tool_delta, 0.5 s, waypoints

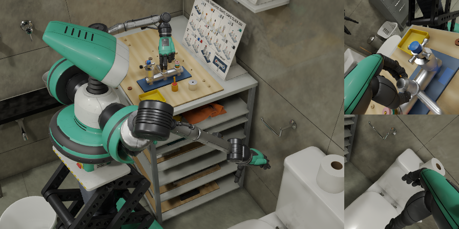R 234 1112 930, 0 100 0, 78 0 63, 96, tips 15 -12 123, 21 106 124, 4 106 125, -13 107 122, -28 104 102. L -79 1109 1602, 0 100 -1, -5 1 100, 26, tips 14 -24 124, 24 -65 126, 6 -64 125, -10 -43 56, -22 -42 51. Base. Camera 2045, -2 67 75, 100 4 0

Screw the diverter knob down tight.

R500499500 L503501499499500440508t500503500i500497500m500496500r500500500l501501501 B500500500
